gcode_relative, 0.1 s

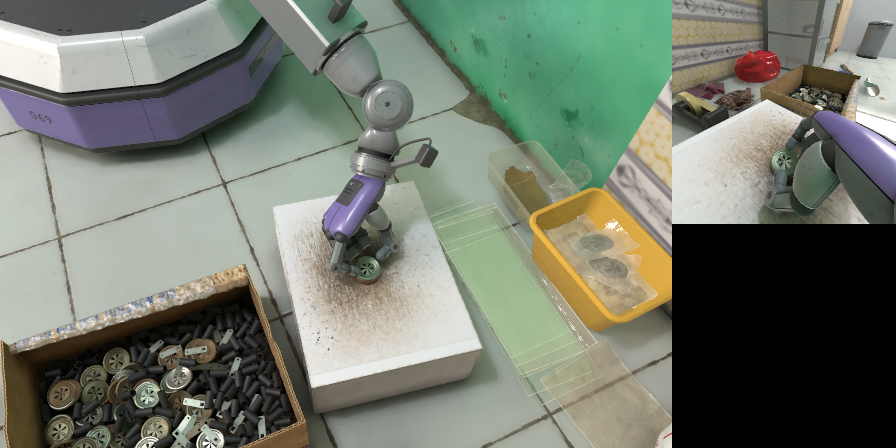R 653 -396 123, 45 -31 -84, -57 -82 0, 12, tips 17 25 104, 17 70 105, 7 34 78, -8 30 71, -17 31 63. Camera 756 -793 816, -21 54 -82, 93 36 0

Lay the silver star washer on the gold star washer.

G91 G1 X-0.6 Y0.6 Z-1.6 A0.0 B0.0 C0.0 S10.4
M100 (thumb) -0.2 -1.0 1.0
M100 (index) 0.0 1.0 1.0
M100 (little) -0.7 -1.3 -1.0
